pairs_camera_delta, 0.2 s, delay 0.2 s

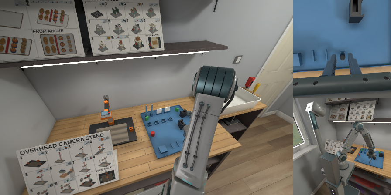R 282 258 797, -8 63 77, 95 -18 24, 28. Base. Camera 775, 0 -81 -59

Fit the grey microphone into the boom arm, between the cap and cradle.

position x=+1 y=+9 z=+6 rotation rx=+0.0 ry=+0.1 rz=+0.0 | base forward=+0 left=+0 turn_left=+0.0
